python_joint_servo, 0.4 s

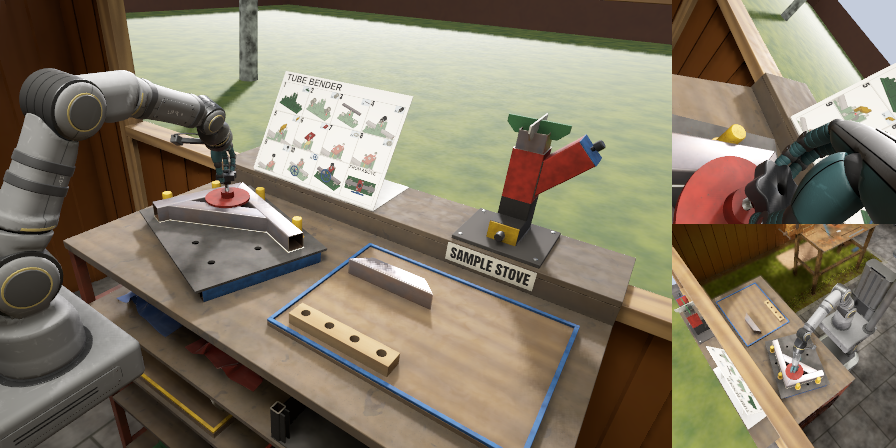R joints 6 22 16 92 17 30 -35, 578 120 143, 6 3 -100, 86 50 7, 42, tips 12 12 104, 18 66 105, 4 67 105. Torso joints 458. Base. Camera -133 -716 604, 72 50 -48, 59 -81 4
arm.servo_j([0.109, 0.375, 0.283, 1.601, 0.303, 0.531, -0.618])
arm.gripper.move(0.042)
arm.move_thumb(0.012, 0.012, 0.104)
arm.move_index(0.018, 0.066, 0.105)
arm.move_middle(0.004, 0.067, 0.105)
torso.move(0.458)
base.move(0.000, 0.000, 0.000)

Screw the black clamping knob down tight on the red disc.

arm.servo_j([0.112, 0.382, 0.286, 1.609, 0.305, 0.519, -0.625])
arm.gripper.move(0.027)
arm.move_thumb(0.012, 0.026, 0.102)
arm.move_index(0.018, 0.057, 0.104)
arm.move_middle(0.003, 0.061, 0.104)
